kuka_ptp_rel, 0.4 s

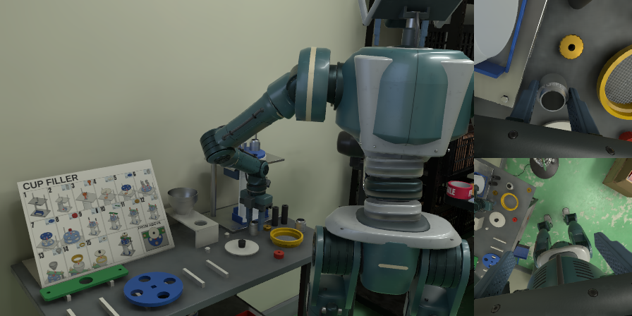R joints 144 17 -92 93 143 -100 81, 288 -12 674, 0 0 -100, 0 -100 0, 110. L joints 16 52 -45 82 53 -66 -10, 375 383 36, 0 0 -100, -51 -86 0, 39. Torso joints 495. Base. Camera -1115 185 705, 95 17 -27, 19 -98 3

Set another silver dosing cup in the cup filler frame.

R: PTP_REL {A1 0.03, A2 0.05, A3 0.02, A4 0.07, A5 0.02, A6 0.01, A7 0.03}
L: PTP_REL {A1 -0.23, A2 1.65, A3 0.58, A4 3.04, A5 0.52, A6 -1.48, A7 1.25}
L: GRIP(33.2)
